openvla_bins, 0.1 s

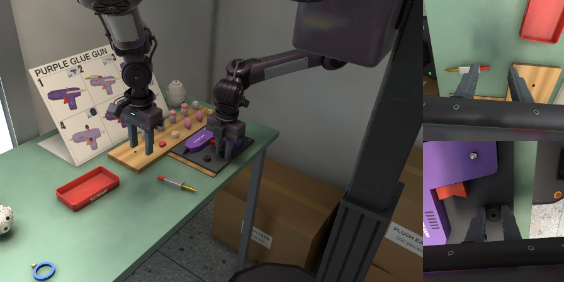R 36 36 1184, -6 83 55, 82 36 -44, 22. L -181 13 983, -6 83 55, -82 -35 45, 42. Base. Camera 705, 6 -83 -55

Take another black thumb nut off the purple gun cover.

128 128 128 127 127 129 143 128 128 128 128 128 128 98 128 128 128
